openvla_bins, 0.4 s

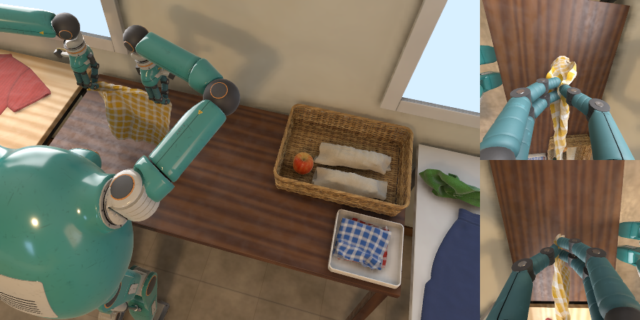R -240 -195 1308, 17 57 81, -30 81 -51, 0, tips 0 -6 146, 12 4 147, -12 3 148. L -475 -250 1339, 1 50 87, 27 -84 48, 0, tips 0 7 146, 12 -7 146, -12 -5 147. Base. Camera 2050, 2 -58 -81

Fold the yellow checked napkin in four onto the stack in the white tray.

128 128 128 128 129 127 0 128 128 128 128 128 128 128 128 128 128 128 128 128 128 128 0 128 128 128 128 128 128 128 128 128 128 128 128
